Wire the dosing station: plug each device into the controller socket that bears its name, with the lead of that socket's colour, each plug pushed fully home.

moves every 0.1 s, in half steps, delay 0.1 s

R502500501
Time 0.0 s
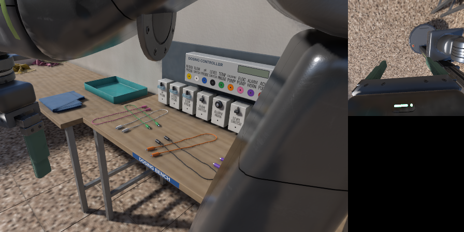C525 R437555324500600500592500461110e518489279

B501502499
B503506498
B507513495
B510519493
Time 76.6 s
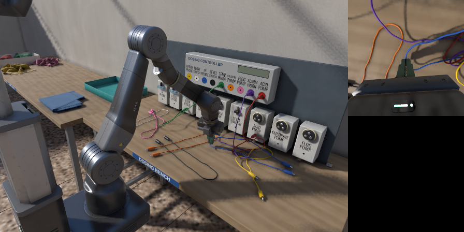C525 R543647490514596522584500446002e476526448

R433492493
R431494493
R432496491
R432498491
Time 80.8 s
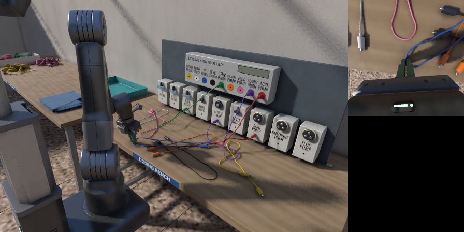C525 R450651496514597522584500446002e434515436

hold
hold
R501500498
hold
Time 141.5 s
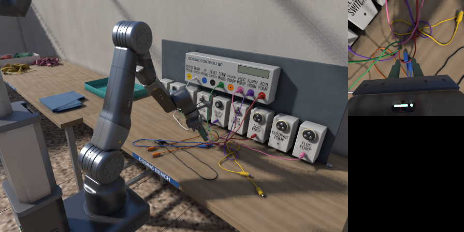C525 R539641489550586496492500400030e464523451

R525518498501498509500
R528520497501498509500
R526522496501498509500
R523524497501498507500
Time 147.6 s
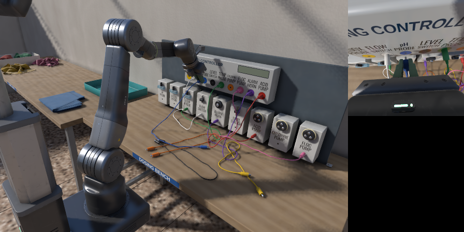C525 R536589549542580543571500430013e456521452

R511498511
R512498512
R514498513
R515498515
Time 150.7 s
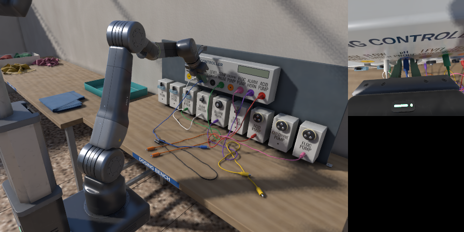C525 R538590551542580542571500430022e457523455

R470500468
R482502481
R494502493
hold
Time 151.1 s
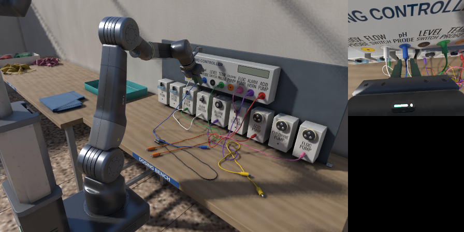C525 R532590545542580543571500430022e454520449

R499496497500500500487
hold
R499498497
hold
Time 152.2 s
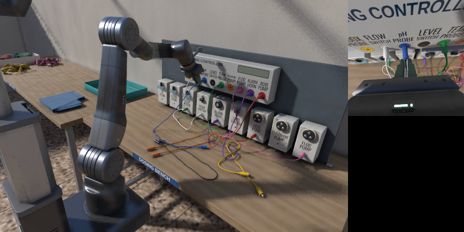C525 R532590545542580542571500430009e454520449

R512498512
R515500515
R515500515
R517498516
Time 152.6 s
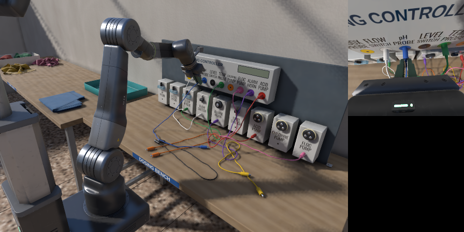C525 R533590546542581541571500430008e455521451

hold
hold
R519498517
R522498520
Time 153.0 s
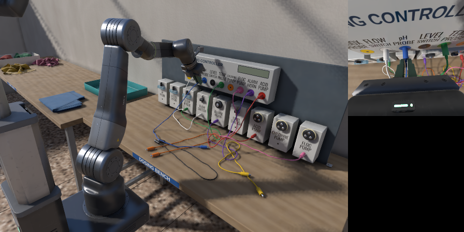C525 R533590546541582541571500430008e456521452

R523498523
R527498524
hold
hold
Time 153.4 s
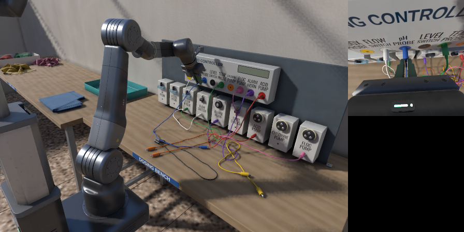C525 R533590546540582540571500430008e456522453

R514498513
R504498502507500494521
R501498498
hold
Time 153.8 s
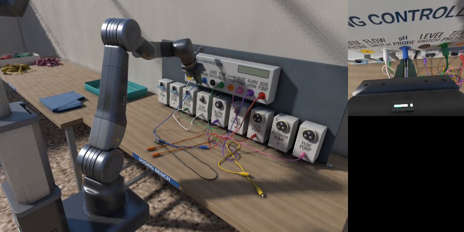C525 R533590546541582541571500430008e455521451

hold
hold
hold
hold
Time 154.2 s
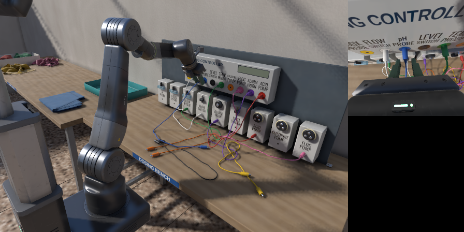C525 R534590546542581542571500430029e455520451

hold
hold
R497498497
hold
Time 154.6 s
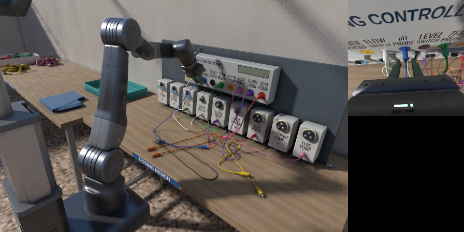C525 R533590546542580542571500430029e455520450

hold
hold
R493486491
R484474480
R473460462502508501500
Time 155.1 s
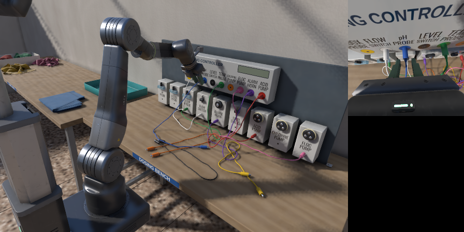C525 R532589545542581542571500430029e453519448

R464456441504518502500
R462480410504530502500
R465512387505540504500
R472540382503542503500
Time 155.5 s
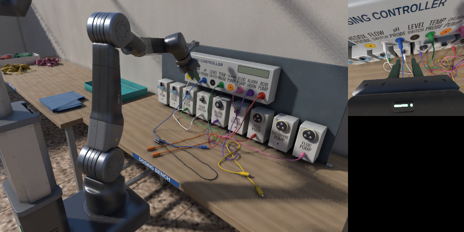C525 R526583533546580538561502421029e447516437

R480558383501540503500
R484568384501538503500
R484570384501540503500
R481570386499540502500
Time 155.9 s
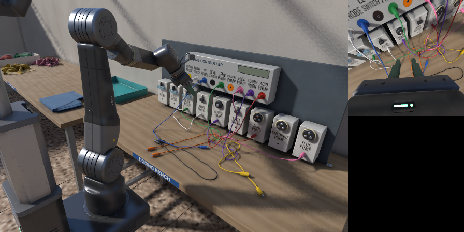C525 R521594507554580525535505406029e441513423

R482574390499540502500
R488586401498540504500
R497598420498536506500
R512610455495526507500
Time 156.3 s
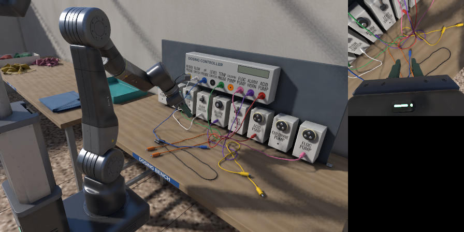C525 R517611484558581508506505400029e439513419

R526614489494518504500
R538594523494508499500
R544566540494498498500
R538542534497496497500
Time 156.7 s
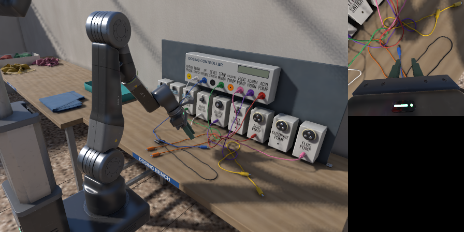C525 R522634480556583496491501400029e451516438

R525526517
R513512505501498498500
R504502502
hold
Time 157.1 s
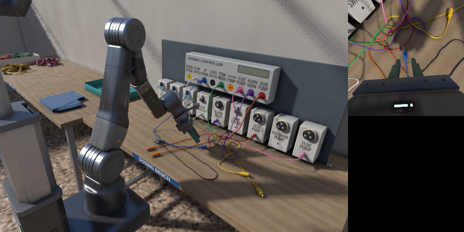C525 R529641485557582496493500400029e459520447

hold
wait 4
R500500500
hold
R500498500
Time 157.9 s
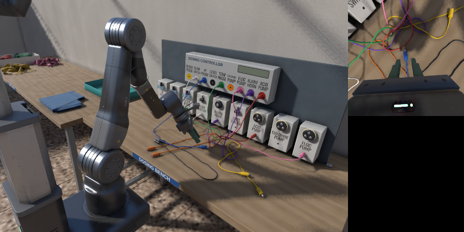C525 R529641485557582496494500400029e459520447

hold
hold
R505510498500498500500
R512520498500494500500
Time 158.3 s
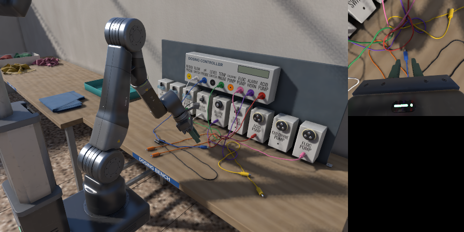C525 R529641486558582496494500400029e459520447

R520534498500492500500
R525542498502494501500
R524536499
R518524499
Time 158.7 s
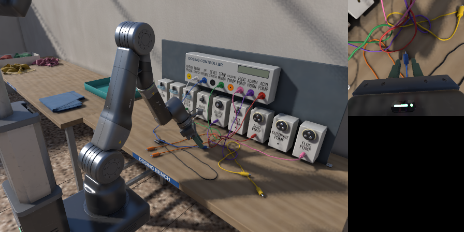C525 R534649485557582499498500400029e466523451

R507510499
R501502498
hold
R500500500500498500471
hold
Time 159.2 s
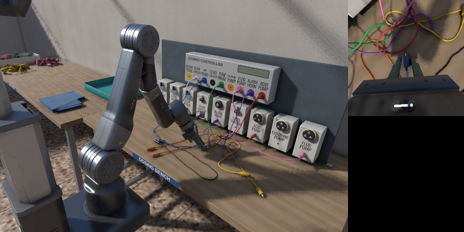C525 R535651485557582499498500400029e470525453

hold
hold
hold
hold
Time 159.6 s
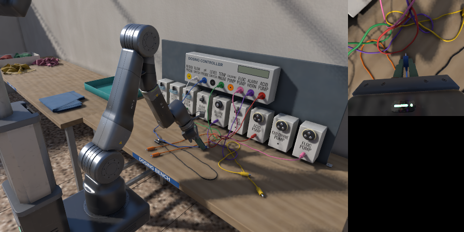C525 R535651485557582500499500400013e470525453

R499486497
R494472493
R473462477502496505500
R449458461502490512500
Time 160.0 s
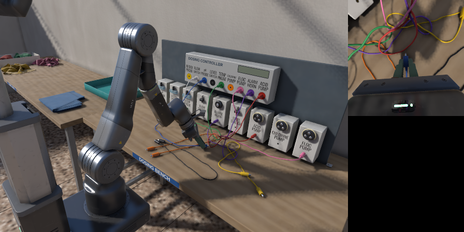C525 R535648485557582500499500400013e467524451

R421456451505482513500
R402456454506478511500
R398444480506476507500
R401432514504476502500
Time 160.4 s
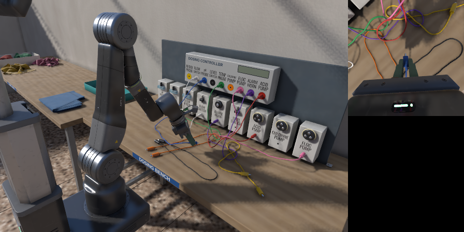C525 R519639476550586509511504401013e451515433

R409430546501478498500
R418434570500480496500
R432442593501482498500
R441452608501482498500
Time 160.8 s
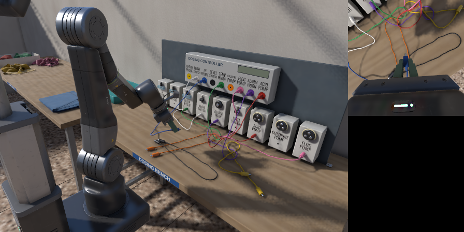C525 R499624484549585519528505404013e437513415

R452466619501482498500
R458476624501482498500
R466484627501484498500
R468492626501484498500
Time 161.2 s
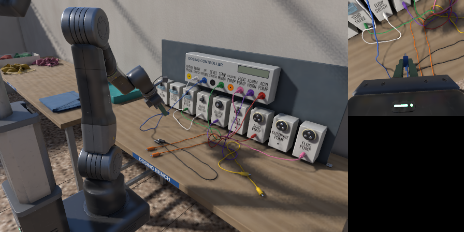C525 R488616508547585525540505409013e438513423

R469500624501484498500
R471506625499484497500
R471510625500486496500
R471514625502486496500
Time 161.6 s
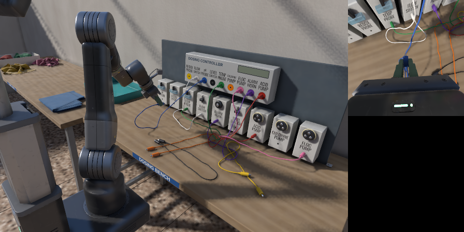C525 R482616536545584530551503414013e438517444

R474520624502486496500
R476524622502484496500
R477530621502484496500
R478536619503484497500
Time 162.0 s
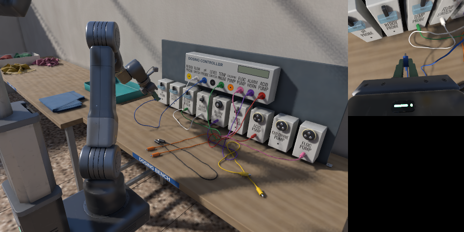C525 R476620563544583534559501420013e437525465

R477548614503486497500
R481556605501486498500
R488558590501488498500
R497550573501490498500
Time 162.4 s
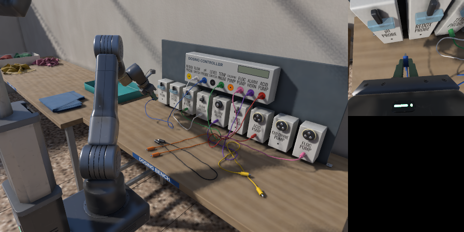C525 R471631589542582539568500426013e435539486

R507532551
R513516531503498499500
R510504513
hold
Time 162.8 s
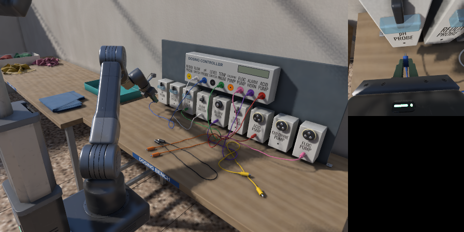C525 R471639601541581541571500430013e435550496

R501496498
hold
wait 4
R502496496
hold
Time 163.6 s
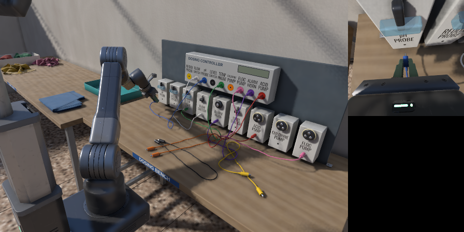C525 R472639602541581542571500430013e435550497

R500498496
hold
hold
R508496506
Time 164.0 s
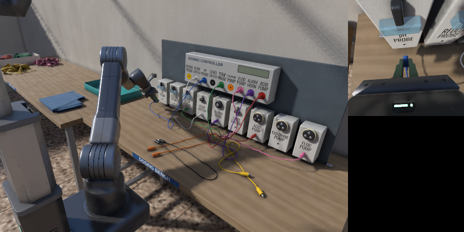C525 R472639602541581542571500430013e436550496

R516496513
R517498516
R515498515
R514498513
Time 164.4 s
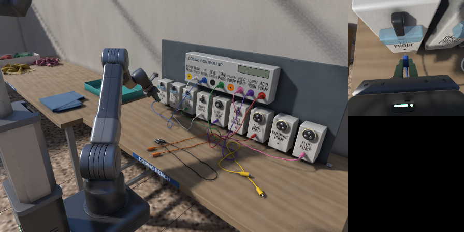C525 R475639605541581541571500430013e437552498

R513498510
R513496510
R515498511
R518498514
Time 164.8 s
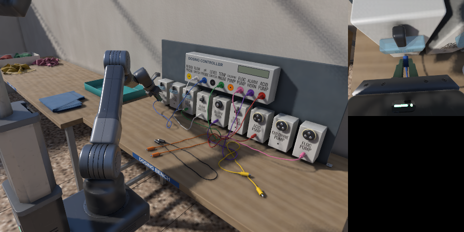C525 R477639607541582541571500430013e438555500

R519498517
hold
hold
R505498504
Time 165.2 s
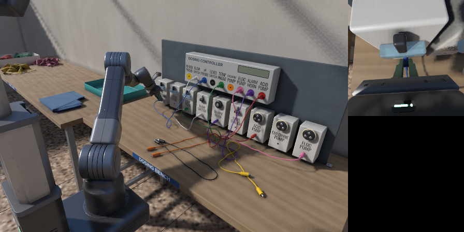C525 R478639608540582540571500430013e439556502

R501498498503498497517
hold
R503498497503500499500
hold
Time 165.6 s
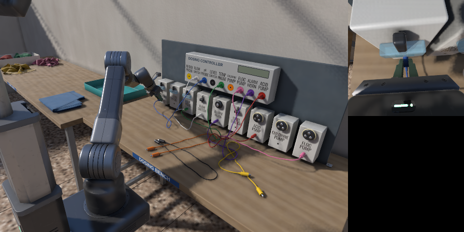C525 R478639608541581542571500430029e439555501

R499496497
hold
hold
hold
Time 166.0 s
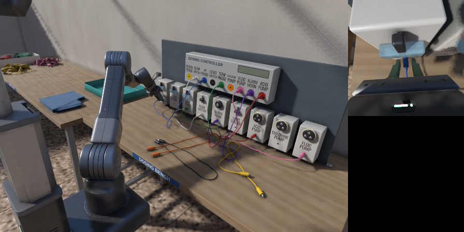C525 R478639608541581542571500430030e439555501

hold
R495486491
R488472482500498500500
R479456463496486500500
R472446443490472502500
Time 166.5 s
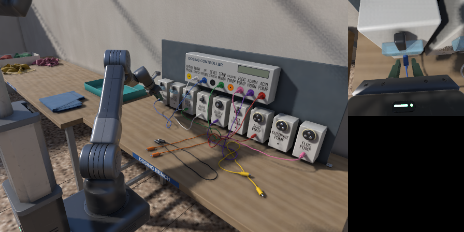C525 R477636607541581542572500430030e438553499

R471442420488452503500
R474446402487434501500
R484448389487428499500
R489450382487426499500
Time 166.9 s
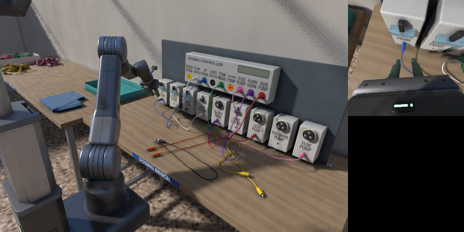C525 R471625591525585547591496459030e439536482

R498458377487426499500
R503466375487426499500
R506478372489426500500
R510488369491428501500
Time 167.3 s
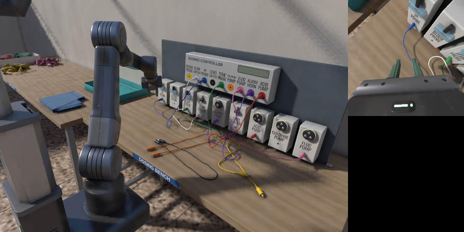C525 R470616565500589546599493513030e443523459

R515494367493428501500
R515498367495428502500
R516502365497428503500
R518506366496426505500
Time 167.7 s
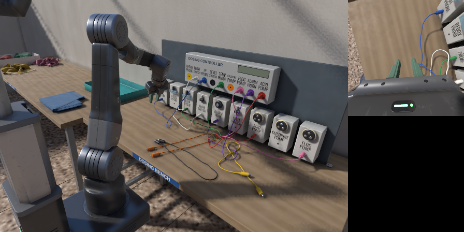C525 R473614537478591536578494562030e446517444

R520514367496426505500
R521524368498426506500
R524534371499426506500
R527544375499428508500
